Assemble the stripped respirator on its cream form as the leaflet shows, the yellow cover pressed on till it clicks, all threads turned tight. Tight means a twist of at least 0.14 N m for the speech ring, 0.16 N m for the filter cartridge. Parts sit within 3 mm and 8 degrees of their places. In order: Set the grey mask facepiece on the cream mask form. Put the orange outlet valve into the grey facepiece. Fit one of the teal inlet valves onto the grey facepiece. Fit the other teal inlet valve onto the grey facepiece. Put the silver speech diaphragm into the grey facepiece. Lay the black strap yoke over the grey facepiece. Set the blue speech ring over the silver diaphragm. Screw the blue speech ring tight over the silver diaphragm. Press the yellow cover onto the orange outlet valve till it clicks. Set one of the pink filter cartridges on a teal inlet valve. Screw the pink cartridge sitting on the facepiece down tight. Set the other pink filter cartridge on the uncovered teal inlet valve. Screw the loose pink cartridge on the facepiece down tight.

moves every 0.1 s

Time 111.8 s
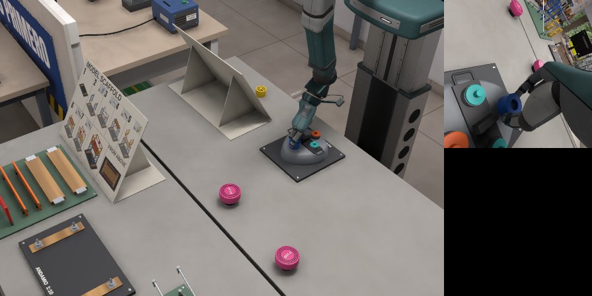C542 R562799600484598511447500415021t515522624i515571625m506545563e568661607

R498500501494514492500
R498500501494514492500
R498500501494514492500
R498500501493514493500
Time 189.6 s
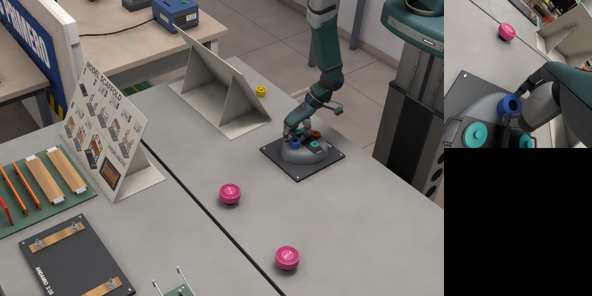C542 R561799601500600500405500470021t515521624i516570625m506544568e572659608

hold
Rm500500497
R501502500
Rm500500497
hold
hold
Rm500501499
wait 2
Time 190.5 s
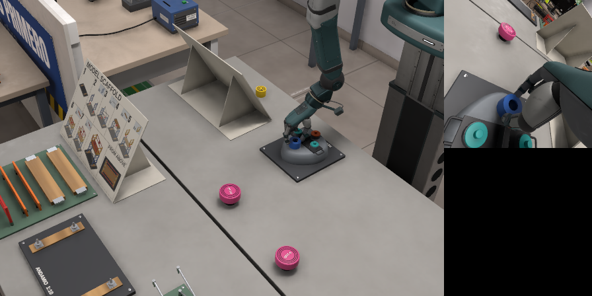C542 R561799601500600500405500470022t515521624i516570625m506545563e572659608

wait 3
Rt501509498i501492498m500500501
Rt500496500i500504500m500500502
Rt498495500i502504500m500500503
Rt492497500i508502500m500500503
Rt485502500i515497500
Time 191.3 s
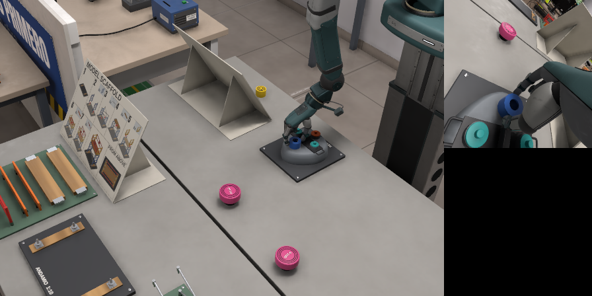C542 R561799601500600500405500470026t513518624i518574625m506545566e572660608

Rt482506500i517493500m500500502
Rt486507500i511492500
Rt496509500i502490499m500500502
Rt507514499i494486497
